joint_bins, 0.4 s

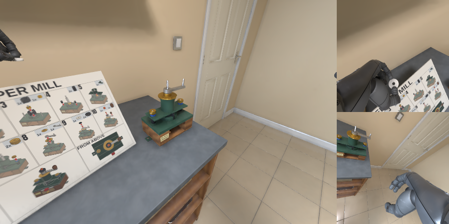R joints 159 62 -84 99 -78 110 -140, 403 -321 303, 0 0 -100, 100 1 0, 36, tips 15 21 124, 23 72 125, 6 72 126, -10 40 66, -21 39 60. L joints 147 56 -80 82 84 -103 61, 528 361 319, 18 -29 -94, -85 -53 0, 11, tips 18 -27 107, 18 -64 108, 6 -44 68, -10 -42 60, -21 -40 54. Torso joints 133. Base. Head 0 17. Camera 215 0 367, 86 0 -52, 0 -100 0

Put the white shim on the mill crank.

128 128 128 129 128 128 128 94 128 128 128 128 128 128 128 128 128 128 128 128 128 128 128 113 95 130 132 124 138 160 22 128 128 128 128 128 128 128 128 128 128 128 128 128 128 128 129 128 128 128 128 128
